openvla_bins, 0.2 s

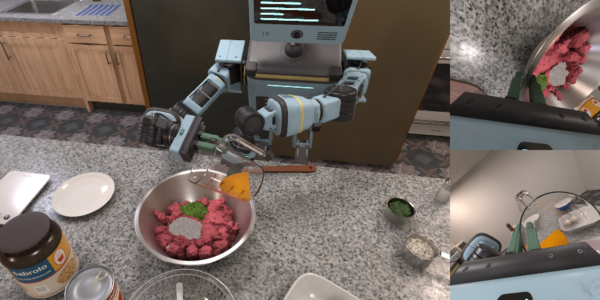R -4 -10 785, 92 21 -32, -34 84 -42, 10. L 17 105 974, -25 90 35, -60 14 -79, 17. Camera 798, -2 -77 -64

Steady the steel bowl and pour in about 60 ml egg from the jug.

118 123 121 128 146 106 0 128 128 128 128 128 128 29
